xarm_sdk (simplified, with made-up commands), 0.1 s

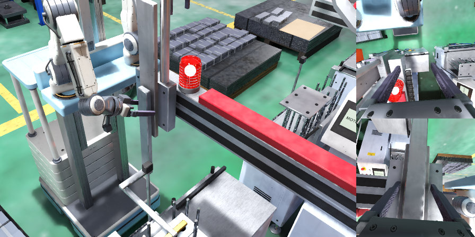R 602 -56 1261, 0 86 -50, -100 0 0, 80. L 519 201 1553, 0 0 -100, 0 100 0, 80. Camera 1343 -661 2006, -52 56 -64, 71 70 3
right.set_servo_cartesian([601.7, -56.4, 1260.7, 179.7, 59.8, -90.3])
right.set_gripper_position(848)
left.set_servo_cartesian([519.0, 200.9, 1553.2, 180.0, 0.0, 180.0])
left.set_gripper_position(850)

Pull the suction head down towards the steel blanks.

right.set_servo_cartesian([601.5, -61.5, 1261.5, 179.7, 59.8, -90.3])
right.set_gripper_position(850)
left.set_servo_cartesian([519.0, 200.9, 1553.1, 180.0, 0.0, 180.0])
